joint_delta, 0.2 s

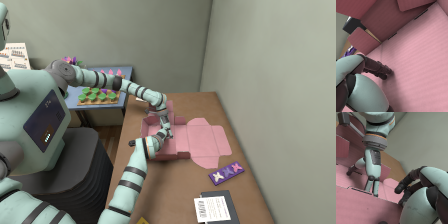R joints 57 36 -56 103 66 -52 33, 477 37 121, 9 29 -95, 55 78 29, 31, tips 11 9 91, 13 68 91, 6 37 63. L joints 40 45 -41 88 96 -66 -20, 499 161 12, 3 -3 -100, -38 93 -3, 81, tips 12 11 102, 17 -89 104, 3 -90 105. Torso joints 273. Base. Camera 477 -419 725, 4 73 -68, 100 -7 -1

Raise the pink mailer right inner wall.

R528452479453504495480497t504503499i500500500m500499499 L498486493476498502485493t500493501i500500500m499497501 T499
